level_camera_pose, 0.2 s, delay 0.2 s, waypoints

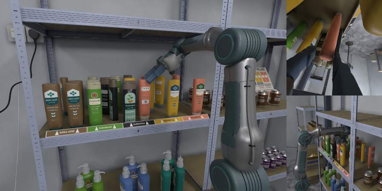R 30 104 806, -69 68 -23, 31 0 -95, 52. Base. Camera 1333, 0 22 98, 100 -1 0
R508526451431568477531500405052 B500500500

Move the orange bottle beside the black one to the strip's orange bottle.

R504530451435573479531500405052 B500501500
